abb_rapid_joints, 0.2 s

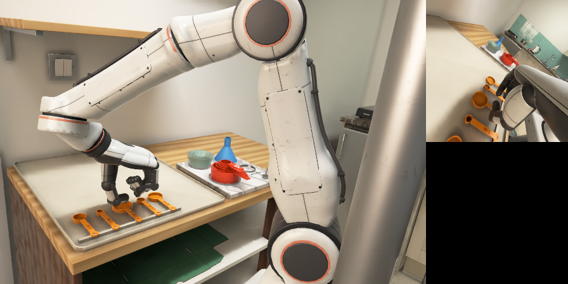R joints -24 11 112 -69 101 101, 498 28 924, -2 -13 -99, -6 -99 13, 5, tips 25 48 154, 25 86 157, 9 62 105, -14 57 94, -30 55 85. Torso joints 430. Base. Camera -110 490 1328, 60 -75 -30, -76 -64 9
MoveAbsJ [-24.5,11.2,112.4,-69.5,100.6,100.9], vmax, fine, tool0;
g_MoveTo 4.8;
Set_thumb [24.7,47.6,154.2];
Set_index [25.4,85.7,156.6];
Set_middle [8.8,61.7,105.4];
Set_ring [-13.9,57.2,94.1];
Set_little [-30.1,55.3,84.7];
Set_torso [430.3];
Set_base [0.0,0.0,0.0];

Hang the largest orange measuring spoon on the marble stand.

MoveAbsJ [-25.4,10.6,113.9,-69.2,97.8,102.2], vmax, fine, tool0;
g_MoveTo 5.1;
Set_thumb [24.6,48.2,154.3];
Set_index [25.3,85.9,156.6];
Set_middle [8.7,61.9,105.9];
Set_ring [-13.3,57.2,93.8];
Set_little [-29.4,55.4,84.4];
